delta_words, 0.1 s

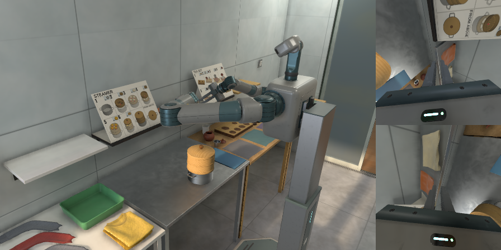R 101 681 1954, -73 63 28, 52 76 -39, 15. L -57 683 1755, -32 59 74, -52 -76 38, 15. Base. Camera 1126, 1 40 92, 100 -1 0

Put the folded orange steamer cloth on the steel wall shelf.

R right 38 up 5 near 5 tipaway 0 L right 14 up 6 near 35 tipaway 0
